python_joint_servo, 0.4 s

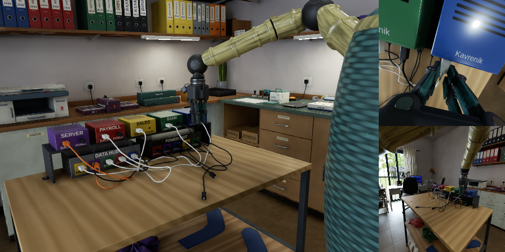R joints 137 48 26 91 -58 -67 39, 773 -475 146, -1 1 -100, -34 -94 0, 17. Torso joints 609. Base. Camera 132 565 398, 54 -81 -23, -84 -55 -2
arm.servo_j([2.387, 0.833, 0.450, 1.589, -1.009, -1.176, 0.688])
arm.gripper.move(0.017)
torso.move(0.609)
base.move(0.000, 0.000, 0.000)

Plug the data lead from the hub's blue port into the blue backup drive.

arm.servo_j([2.360, 0.827, 0.469, 1.551, -1.008, -1.180, 0.672])
arm.gripper.move(0.000)
